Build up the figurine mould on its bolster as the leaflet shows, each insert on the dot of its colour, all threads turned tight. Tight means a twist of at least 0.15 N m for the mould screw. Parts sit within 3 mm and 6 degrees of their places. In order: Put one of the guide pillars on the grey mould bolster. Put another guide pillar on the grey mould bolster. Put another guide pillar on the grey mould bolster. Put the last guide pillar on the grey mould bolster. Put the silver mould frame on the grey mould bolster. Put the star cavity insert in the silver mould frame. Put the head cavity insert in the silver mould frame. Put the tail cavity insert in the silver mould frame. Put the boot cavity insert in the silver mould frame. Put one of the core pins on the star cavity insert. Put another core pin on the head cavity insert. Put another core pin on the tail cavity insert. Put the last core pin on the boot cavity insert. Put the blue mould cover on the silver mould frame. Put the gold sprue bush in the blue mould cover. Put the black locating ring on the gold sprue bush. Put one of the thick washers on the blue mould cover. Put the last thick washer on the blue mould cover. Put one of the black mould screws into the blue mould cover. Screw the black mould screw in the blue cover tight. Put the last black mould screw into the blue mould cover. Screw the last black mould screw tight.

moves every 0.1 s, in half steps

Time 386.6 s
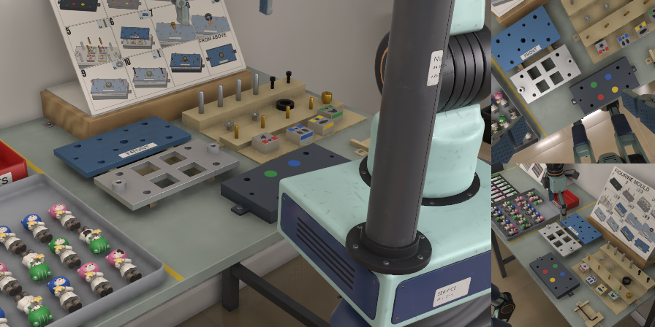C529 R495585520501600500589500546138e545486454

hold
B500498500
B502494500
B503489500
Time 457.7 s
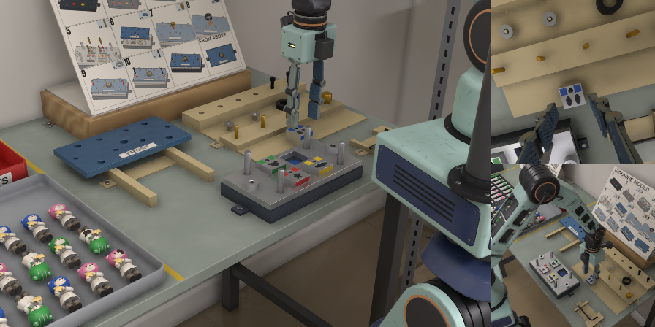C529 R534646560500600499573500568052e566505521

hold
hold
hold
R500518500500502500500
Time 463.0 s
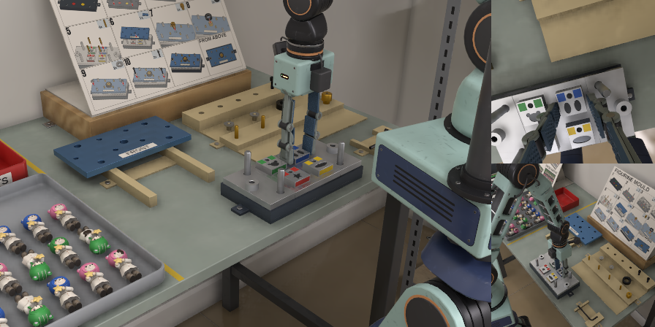C529 R529647526500600500573500568047e560498505

R498452502
R491430507
R476432528500500500479
R455456552
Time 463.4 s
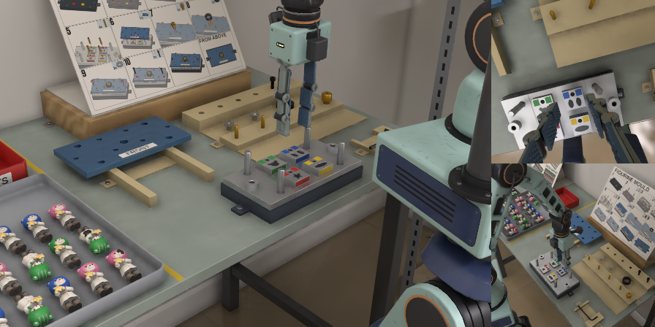C529 R526635528500600501573500568045e567492499

R438488569
R431512576
R433524575500502500500
R435526575
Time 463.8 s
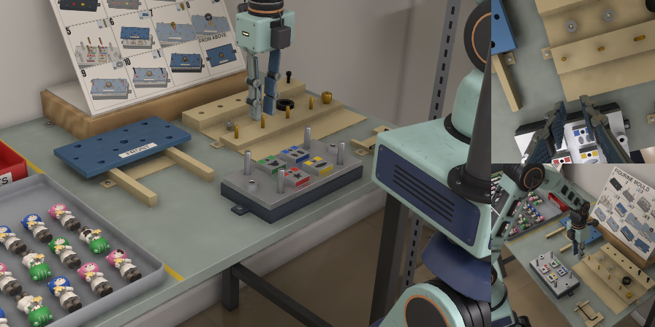C529 R512635544500600499573500568026e559500509

R438526569e466552551
R447526562
R462526543
R480528520
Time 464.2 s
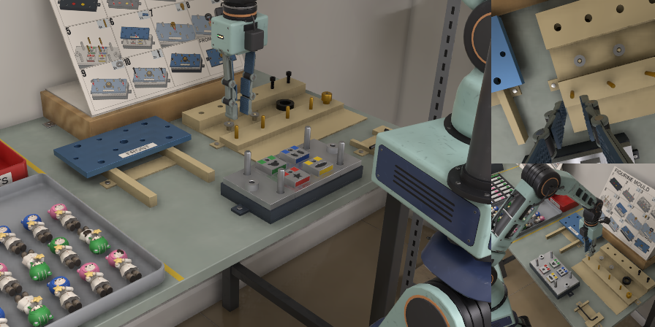C529 R500642557501600499574500568026e552511519

R493522507
R500510502
hold
hold
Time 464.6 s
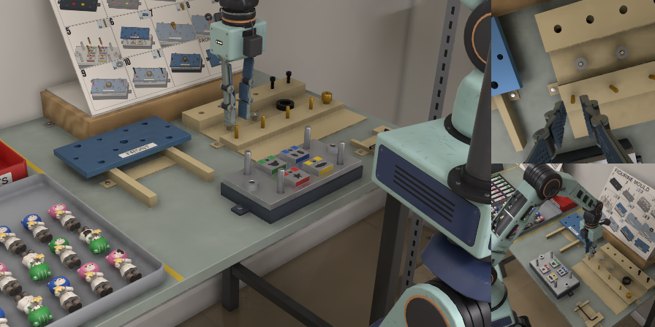C529 R500644558500600500574500568026e551513520

hold
R500512500
R500524500
R500532500
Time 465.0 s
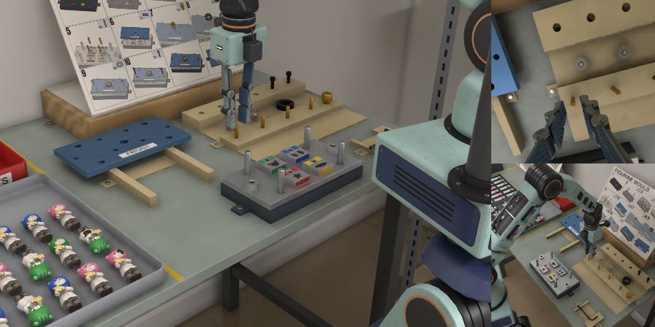C529 R500647558500600500574500568026e550514520

R500530500
R500522500
R500514500
hold
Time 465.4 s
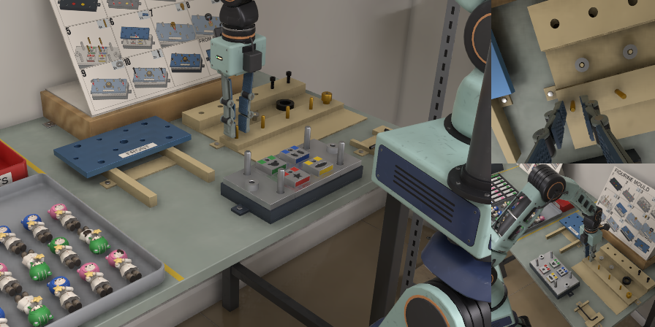C529 R500651558500600500574500568026e548517522

hold
R500500500500500500474
hold
hold
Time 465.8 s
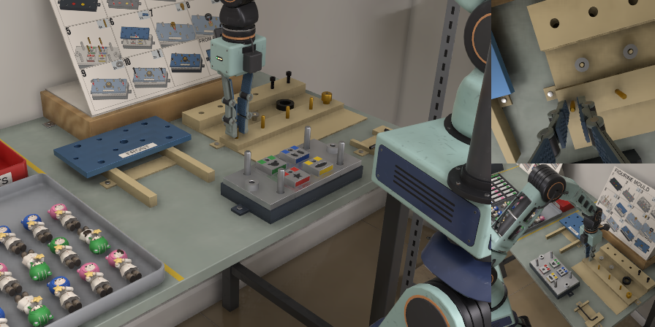C529 R500652558500600500574500568011e548517522

hold
hold
hold
hold
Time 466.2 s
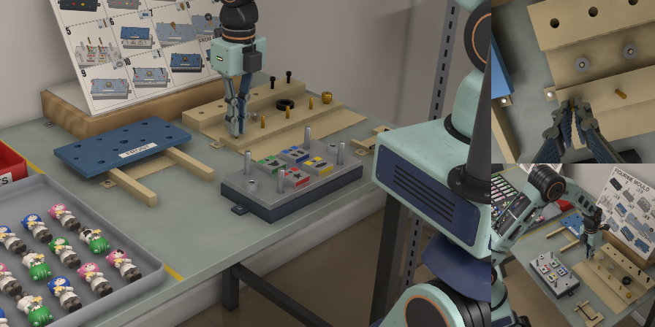C529 R500652558500600500574500568006e548517522

hold
R500472500
R500448496
R510444477
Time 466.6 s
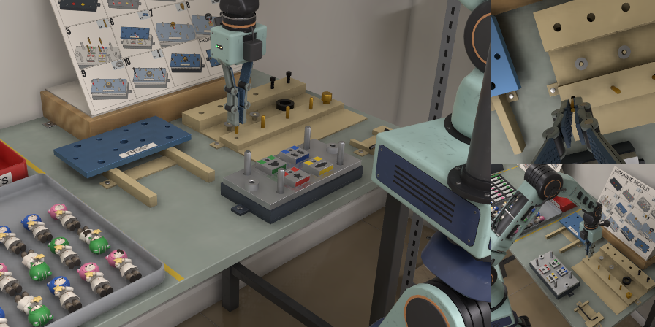C529 R500644557500600500574500568006e550514520

R522458454
R532470434
R537482421
R539486415
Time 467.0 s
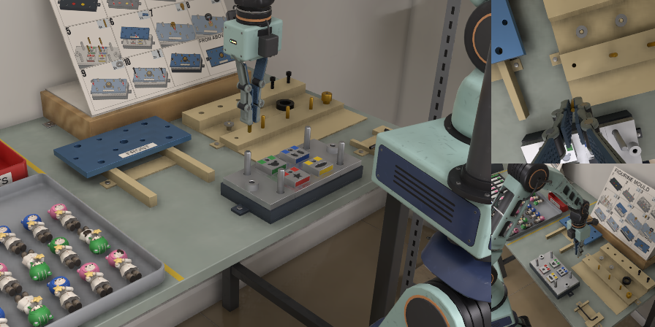C529 R506639544499600501574500568006e555504511

R542486413
R542486413
R539488415
R539488415
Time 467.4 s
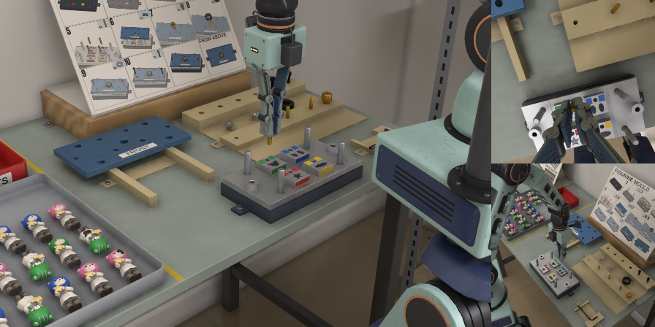C529 R517636523500600501574500568006e561495499

R539488417
R534492429
R527500444
R515512467
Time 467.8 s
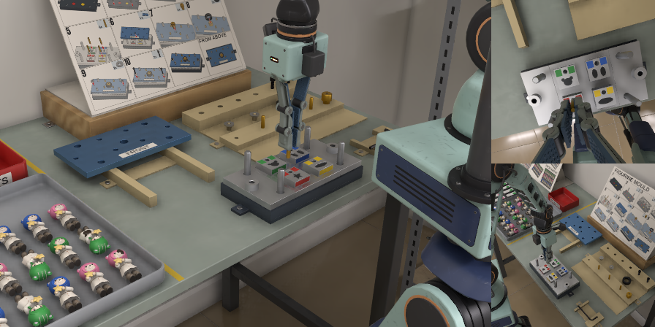C529 R523634510500600501574500568006e566490490

R505518486
R500514496
hold
hold
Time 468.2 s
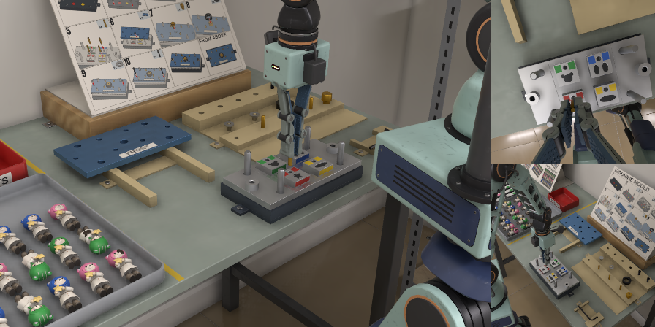C529 R524637508500600500574500568006e564491491

hold
R500508502
R502516502
R500522500
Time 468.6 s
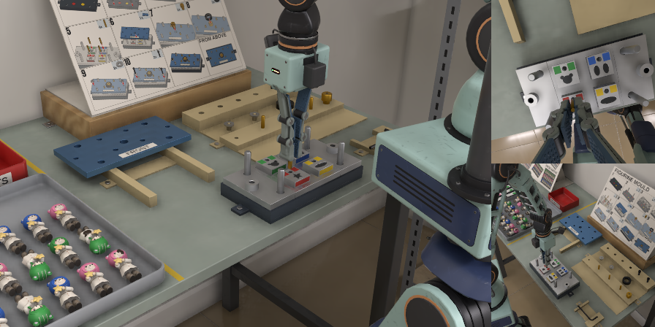C529 R524639508500600500574500568006e563492492

R502522500
R500520500
R500516500
R500514500
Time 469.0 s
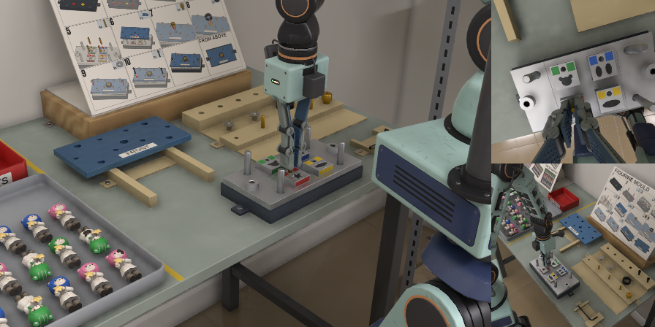C529 R524643508500600500574500568006e559494494

R500512500
hold
hold
R500502500500500500513
hold
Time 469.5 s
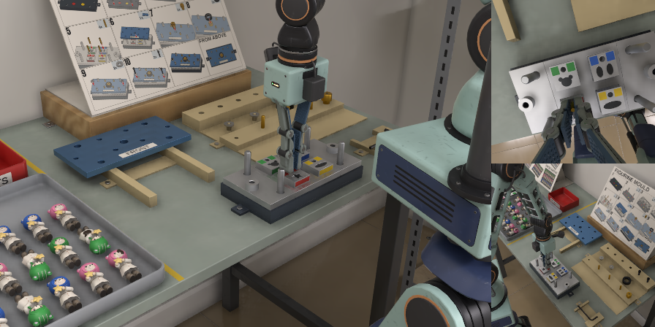C529 R524644508500600500574500568006e558495495

hold
hold
R500496500
R500478500
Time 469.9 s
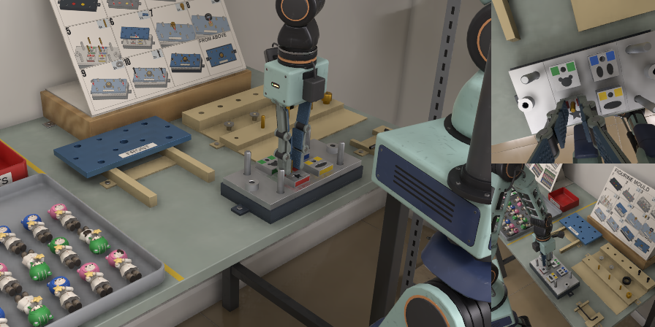C529 R524644508500600500574500568020e558495495

R499458506500500500506
R497456530
R491468559
R485488585
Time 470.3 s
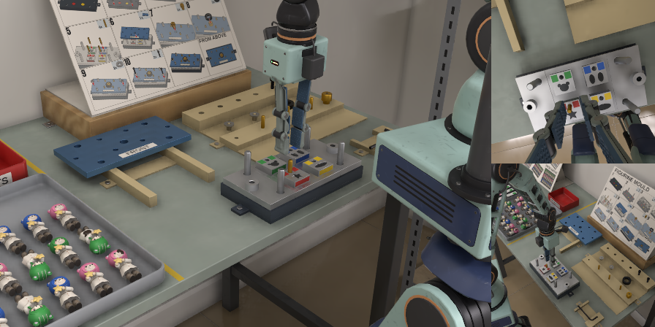C529 R523636515500600500574500568026e565492494

R484504599
R485510605
R485508605
R483508603
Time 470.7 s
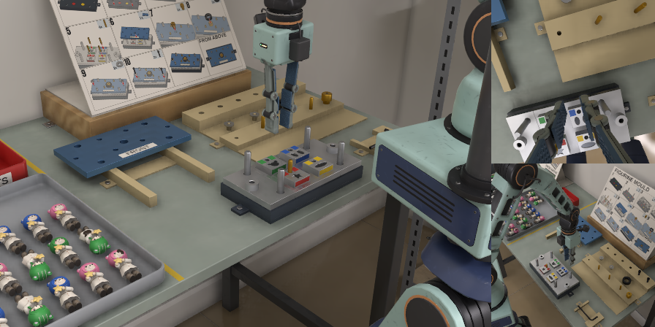C529 R520637534500600499574500568026e562498506

R483508603
R483508603
R485508601
R486510589
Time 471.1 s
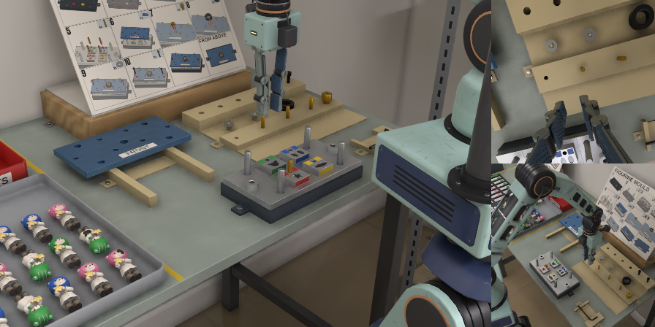C529 R516639559500600499574500568026e560506518

R488514575
R492520545
R496522518
R498514504
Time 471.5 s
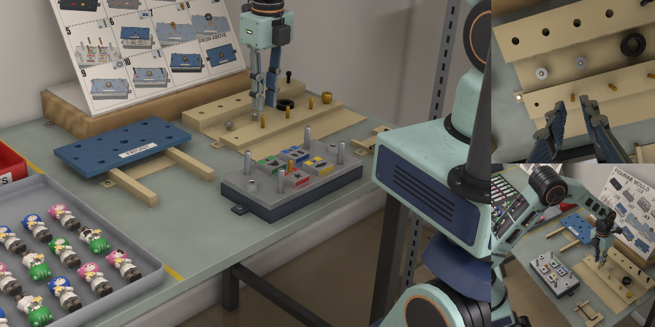C529 R514643570500600499574501568026e558513525

hold
hold
hold
R500512500
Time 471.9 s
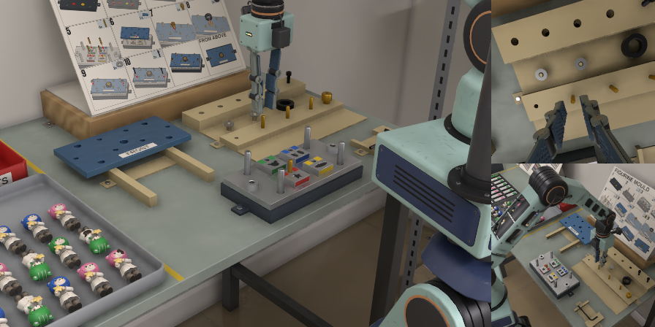C529 R514644570500600500574500568026e558513525

R500526500
R500532500
R500530500
R500522500
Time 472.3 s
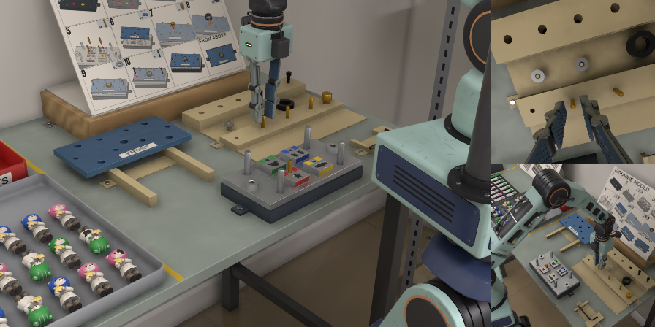C529 R514649570500600500574500568026e556516527

R500514500
hold
hold
R500500500500500500474
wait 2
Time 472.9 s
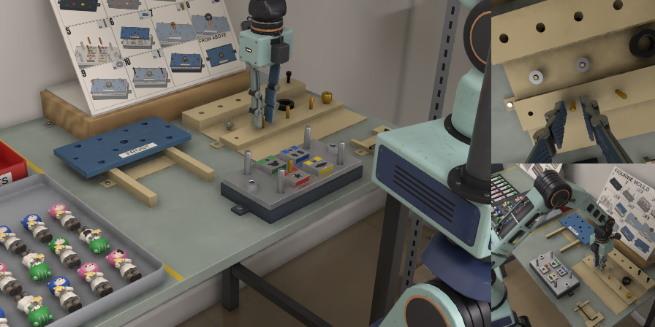C529 R514652570500600500574500568026e556517528

hold
hold
hold
hold
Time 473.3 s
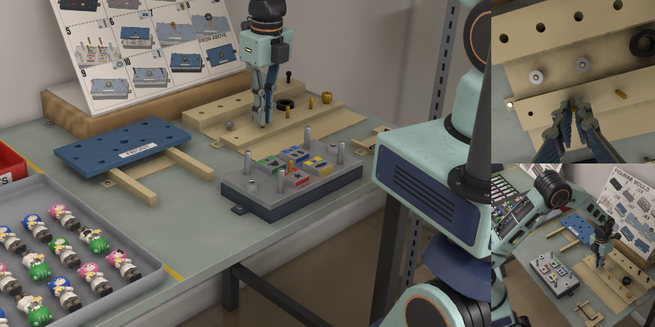C529 R514652570500600500574500568007e556517528

hold
hold
hold
R500474500
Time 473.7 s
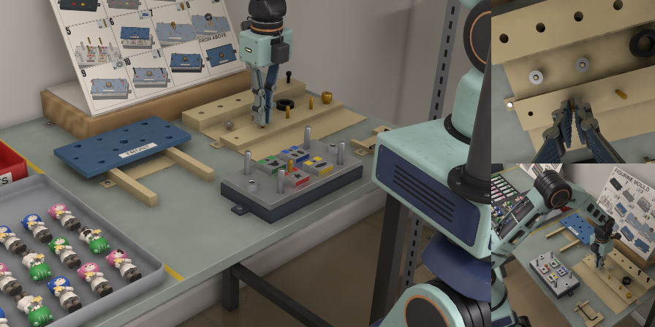C529 R514652570500600500574500568006e556517528

R501448494
R501442470
R501454442
R499468418
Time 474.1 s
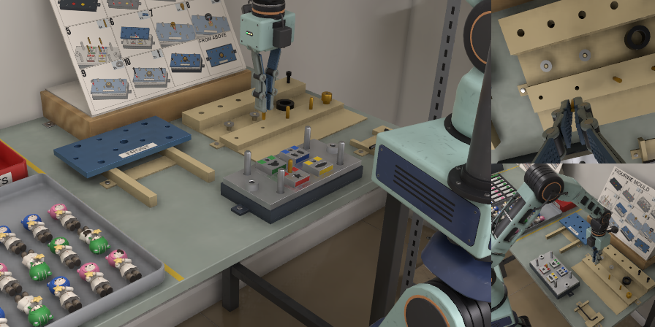C529 R514641564499600500574500568006e559509520

R498480402
R499484396
R499484396
R501484394
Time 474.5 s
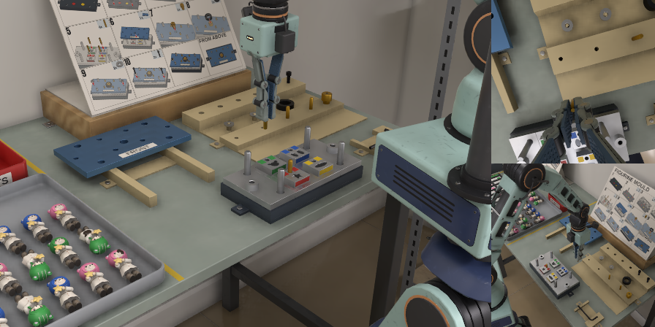C529 R514637542500600501574500568006e560499507

R501486398
R500490408
R499494422
R500508452
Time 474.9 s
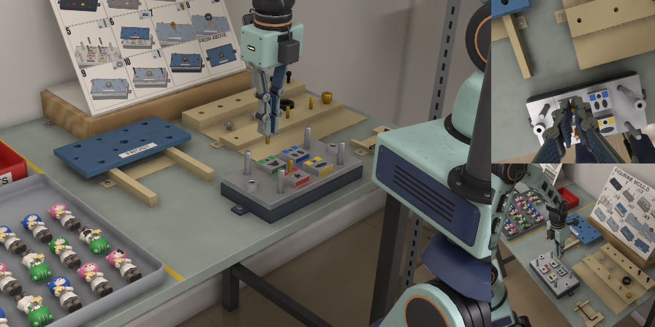C529 R514634522500600501574500568006e561494496

R500520480
R500516496
hold
hold
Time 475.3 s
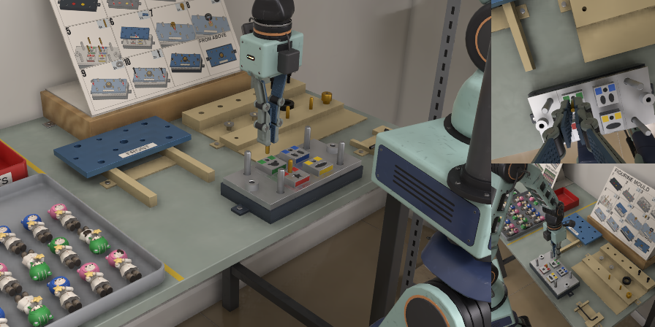C529 R514637519500600500574500568006e559495497

R500508500
R500518500
R500522500
R500522500
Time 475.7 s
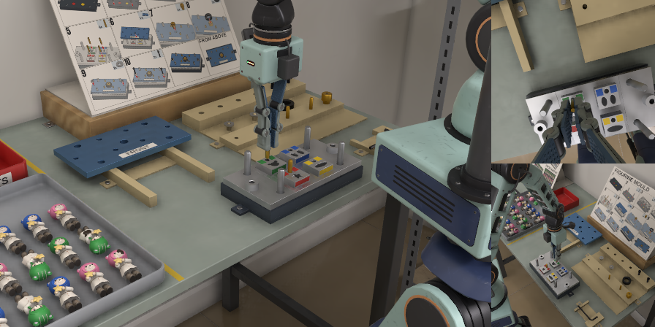C529 R514640519500600500574500568006e557496498

R500518500
R500516500
R500514500
R500512500
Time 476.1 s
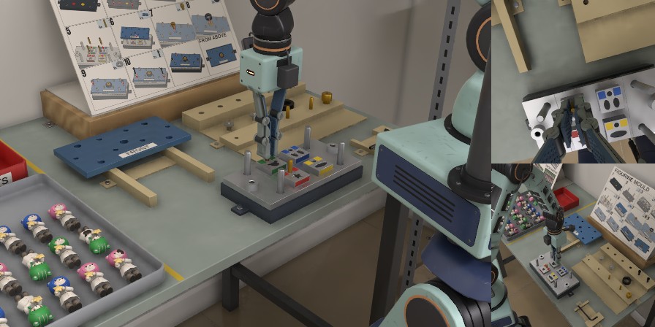C529 R514644519500600500574500568006e554498500

R500506500
hold
hold
R500504500500500500513
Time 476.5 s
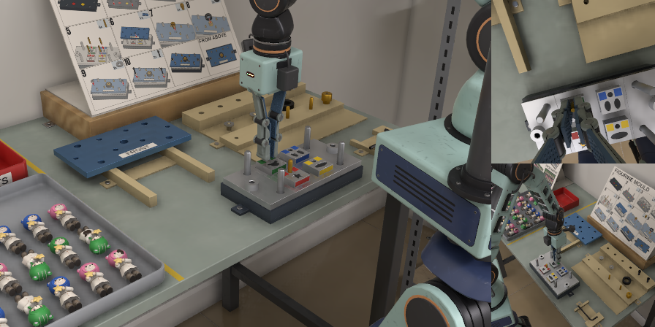C529 R514644519500600500574500568006e554499500

hold
hold
hold
hold
hold
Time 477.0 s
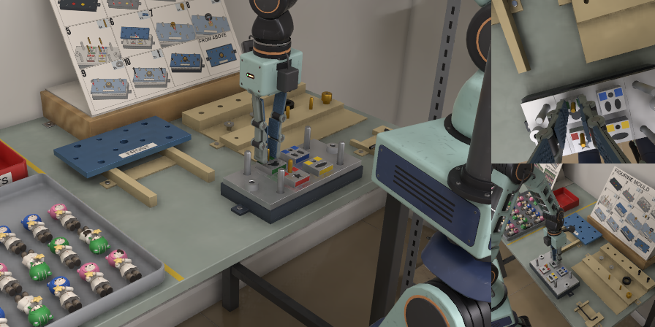C529 R514645519500600500574500568020e554499500

R500486500
R500464500
R505454516500500500506
R510462547
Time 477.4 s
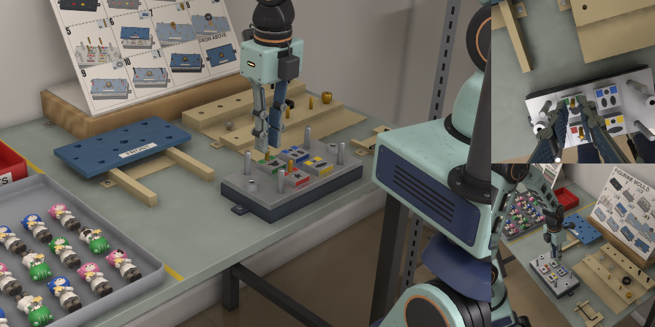C529 R514640519500600500573500568020e558496498

R516478576e527502532
R520496594
R523508604
R523510606
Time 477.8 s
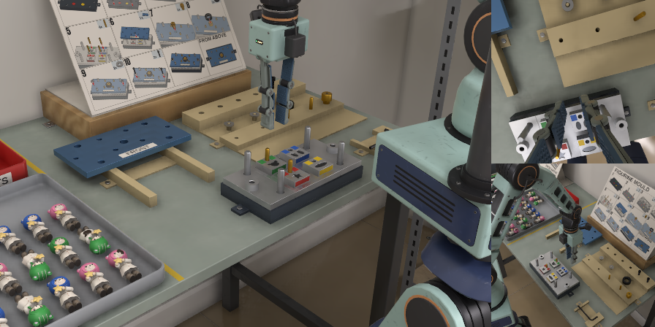C529 R518637539500600500574500568026e563498507

R523508606
R525508607
R523508606
R523508606
